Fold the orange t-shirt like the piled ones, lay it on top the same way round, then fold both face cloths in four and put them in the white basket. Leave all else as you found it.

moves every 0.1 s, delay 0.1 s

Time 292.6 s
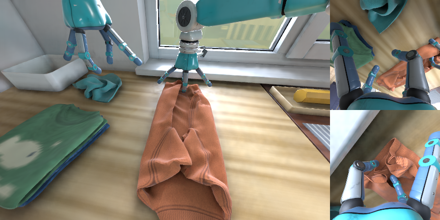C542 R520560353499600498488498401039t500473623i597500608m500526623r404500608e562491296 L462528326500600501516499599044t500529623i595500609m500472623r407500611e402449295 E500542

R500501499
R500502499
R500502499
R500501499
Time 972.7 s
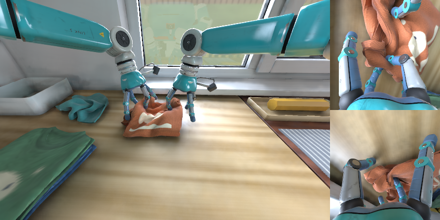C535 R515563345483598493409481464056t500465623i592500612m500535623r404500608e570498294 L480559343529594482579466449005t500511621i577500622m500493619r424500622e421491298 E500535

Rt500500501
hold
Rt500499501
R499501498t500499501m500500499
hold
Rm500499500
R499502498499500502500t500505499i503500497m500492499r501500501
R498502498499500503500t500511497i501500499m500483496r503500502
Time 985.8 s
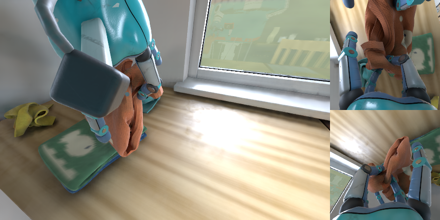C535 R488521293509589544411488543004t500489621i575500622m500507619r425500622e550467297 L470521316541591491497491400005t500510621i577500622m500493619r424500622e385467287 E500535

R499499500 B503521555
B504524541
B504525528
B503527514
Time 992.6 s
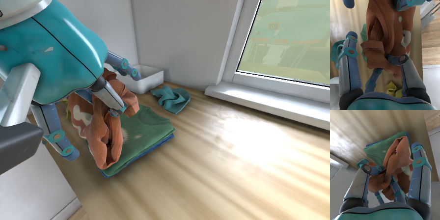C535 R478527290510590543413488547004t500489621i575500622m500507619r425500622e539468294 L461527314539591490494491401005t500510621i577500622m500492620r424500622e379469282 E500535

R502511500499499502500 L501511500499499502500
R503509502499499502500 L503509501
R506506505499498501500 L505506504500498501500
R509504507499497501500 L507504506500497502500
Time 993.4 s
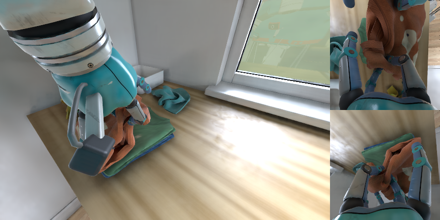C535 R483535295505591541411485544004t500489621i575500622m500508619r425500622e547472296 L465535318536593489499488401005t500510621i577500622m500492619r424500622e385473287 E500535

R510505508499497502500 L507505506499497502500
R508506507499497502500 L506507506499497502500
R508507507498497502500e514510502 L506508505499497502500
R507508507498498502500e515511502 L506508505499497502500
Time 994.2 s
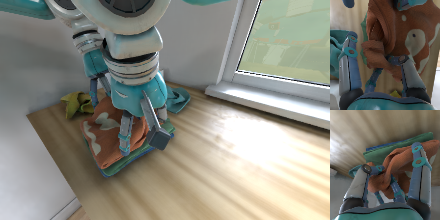C535 R490541302497593537409482537004t500489621i575500622m500508619r425500622e561477299 L470541324532594488507485401005t500510621i577500622m500492619r424500622e394477292 E500535

R506510505497497504500 L504511503497497504500
R506511505497498505500 L504511503496498505500
R506511505496498505500 L504510503496498505500
R505510504496498505500 L503510503496498505500
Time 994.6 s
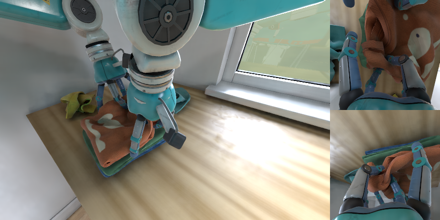C535 R492546305490594533409478534004t500489621i575500622m500508619r425500622e568481298 L472547325527595484512481403005t500510621i577500622m500492619r424500622e399479294 E500535

R504508503496498505500 L502509502496498505500
R503507502495498506500 L503508502496498505500
R503507502494499506500 L502508501495499506500
R502505502495500505500 L501508500495500505500
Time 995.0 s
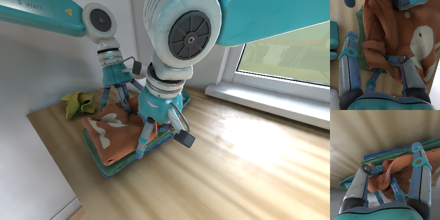C535 R494551306481595526410473533004t500489621i575500622m500508619r425500622e575485298 L473551327520596479516476404005t500510621i577500622m500493619r423500621e406481296 E500535

R501504501496500505500 L501507500496500504500
R500502500497500504500 L500506500497500503500
R500502500497500503500 L500506500497500502500
hold
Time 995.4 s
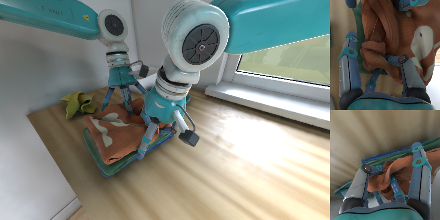C535 R495553307474595520412469535004t500490621i575500622m500508619r425500622e579488297 L474552327513595473519471406004t500510621i577500622m500493619r422500621e412482298 E500535

hold
hold
hold
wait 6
R501499499499500499500 L499503499501501500500
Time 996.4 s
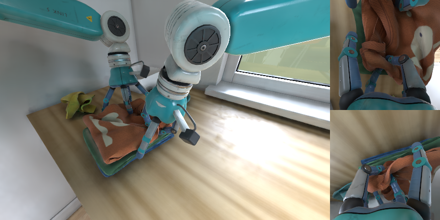C535 R495553307473595518412468536004t500490621i575500622m500508619r425500622e580488297 L474552327512595471519469407004t500510621i577500622m500493619r422500621e413482298 E500535

R502497498498500498500m500479485 L499501500502501501500m500521485
R503496498498500498500t500517489m500480486 L498500501t500483489m500520486
R503496498498501498500t500516489 L498499501501500501500t500484490m500519487
R503496498498501498500t500512493i506500497m500486492r495500497 L499498501502500501500t500488493i505500497m500514492r496500498
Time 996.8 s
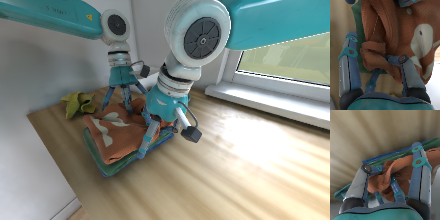C535 R496552306475596516412471537005t500490621i575500622m500508619r425500622e580487297 L473552328511595472519471406005t500510621i577500622m500493619r423500621e414482298 E500535

R502496499498500498500t500501499i514500492m500499500r488500494 L499498502502500501500t500499499i513500492m500501500r488500493
R502497499498500497500t500494501i515500491m500508503r485500491 L498498502503500501500t500506501i514500491m500491503
R502498498498500496500t500492502i511500493m500511504r487500492 L499499502505500501500t500507501i513500491m500489503r487500491
R503498498498500495500t500491501i510500492m500512503 L499499502506500501500t500508501i509500493m500487503r489500492
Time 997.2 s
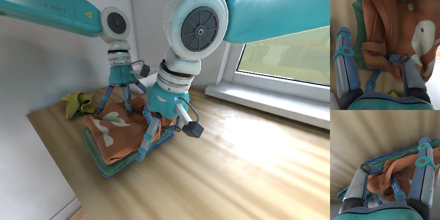C535 R497552306479597513411475538013t500486622i588500615m500512621r411500615e579486297 L473552329509597476519475405013t500515623i589500614m500488621r414500616e413480298 E500535

R503498499498500495500m500510502 L499498501506499501500t500507501i506500495m500489502
R502499499498500495500t500496500m500506500r495500496 L500498501506499501500t500508500m500488501e498492501
R502499498498500494500t500497500m500504500 L500499502506500501500t500507500m500495500r499500499
R503498498498500494500t500496500m500504500r497500497 L499498502505500501500t500508500m500497500
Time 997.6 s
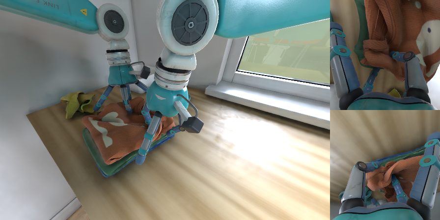C535 R498551305486599510409483539031t500478623i596500609m500522623r406500610e577484297 L473551330508599485520484403036t500524623i596500609m500475624r404500609e412478298 E500535

R503498498498500495500t500496500m500504500 L499498502505500501500t500509500m500497500
R503499498498500495500t500495500m500505500 L499498503506500502500
R503499498498500495500 L499499502505500501500t500505500
R503499498 L498499503503500501500t500502500
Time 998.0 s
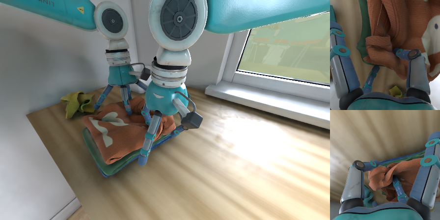C535 R499551305494600506408492540041t500473623i596500608m500527623r404500609e574483298 L472551331505600493520492402048t500533623i596500608m500472624r404500609e411476298 E500535

R503499498t500498500m500502500 L497499503t500499500m500499500
R503498498500501499500t500499500 L498498503501500500500
R503498498t500499500m500501500 L498498503t500500499m500503499
R502498498500500499500 L497499503501500500500t500495499i498500502m500510497r502500501
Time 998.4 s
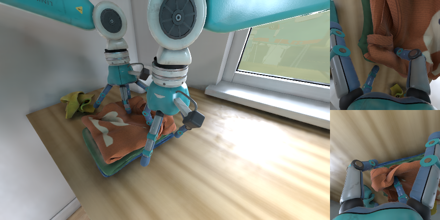C535 R501551304496600506409494540046t500471623i596500608m500530623r404500608e573482298 L471551333505600495521494402050t500534623i596500608m500471624r404500609e411475298 E500535

R503499498m500500499 L498499503t500499500i501500500m500502499r500500499
R503499498499500499500 L498499503501500501500t500495499i498500501m500505498r501500501
R502499498t500499500 L498498503t500496500i500500499m500493501r499500499
R502498498 L497498503501500500500t500495500i502500498r499500500
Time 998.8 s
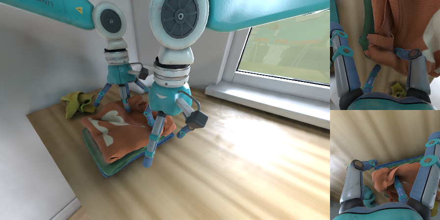C535 R502551303498600505409496540047t500470623i596500608m500531623r404500608e574482298 L471551335505600496521495402044t500533623i594500610m500477622r405500609e411475298 E500535

R503498498500500499500 L497498503502500500500i502500498r499500499
R503498498m500499500 L497498503t500496500
R502498498 L498498503i502500498
R503497498 L498497503i502500498
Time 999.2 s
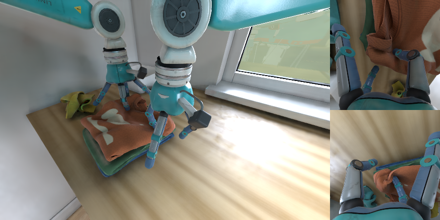C535 R503550303498600505409497540049t500469623i596500608m500532623r404500608e574482298 L469550336505600497521497402048t500531623i593500612m500470623r406500610e410475298 E500535

R503496498m500498500 L498496502i502500498r498500498
R502495498 L498495502r498500498
R502495497 L498496502i502500498r498500498
R502495497 L498496502i502500498r498500498
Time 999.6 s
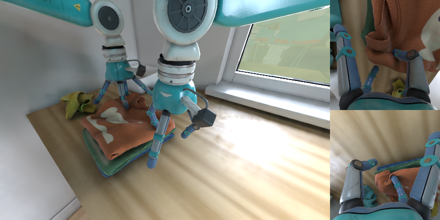C535 R504549302498600505409497540047t500469623i596500608m500531623r404500608e576481298 L469549337504600497521497402046t500530623i591500613m500470623r408500612e410474298 E500535

R502495497 L498495501r496500496
R503495498m500501500 L498495501
R503495498 L499496502t500500499
R503496498 L499496502i504500497
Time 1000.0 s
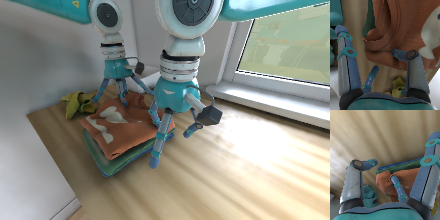C535 R505548301498600505409497540047t500469623i596500608m500531623r404500608e577480298 L468548338504600497521497402046t500529623i590500614m500470623r408500612e410474298 E500535

R502496497 L499496501
L498496501
Rm500499500 Li503500497
Lt500501500i503500497
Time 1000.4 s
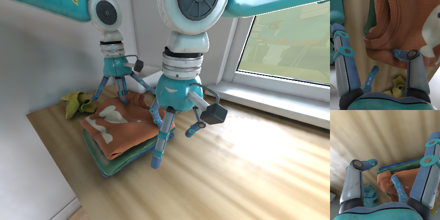C535 R506547301498600505409497540048t500469623i596500608m500531623r404500608e578480298 L467547339505600498521497402046t500530623i593500611m500470623r408500612e410473298 E500535

Li503500497
hold
hold
R501494499 L500494499
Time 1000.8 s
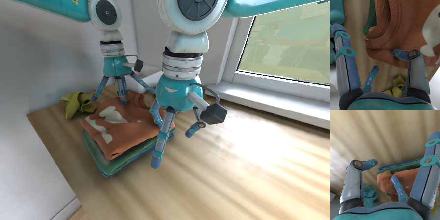C535 R506547301498600505409497540047t500469623i596500608m500530623r404500608e578480298 L467547339505600498521497402048t500531623i593500611m500470623r408500612e410473298 E500535

R501488498 L499489500
R502483498 L498483501
R504480497 L496481502
R506478496e505485500 L495478503
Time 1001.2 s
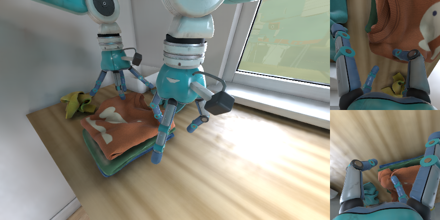C535 R506542300498600505409497540047t500469623i596500608m500530623r404500608e578477298 L467542340504600498521497402048t500531623i593500611m500470623r408500612e409471298 E500535

R507477495e506483500 L494477504
R509479494 L493478504
R512481495 L492480505
R516481498 L492480507
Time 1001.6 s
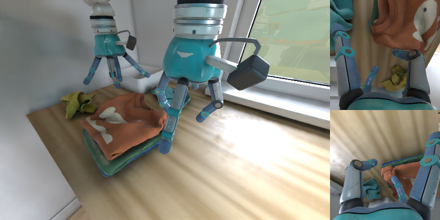C535 R510533298498600505409496540047t500469623i596500608m500530623r404500608e582471298 L464534342505600498521497402048t500531623i593500611m500470623r408500612e407467297 E500535

R520482499 L491483506
R523484499 L490484507
R525486500 L489486508
R525489501 L489488507
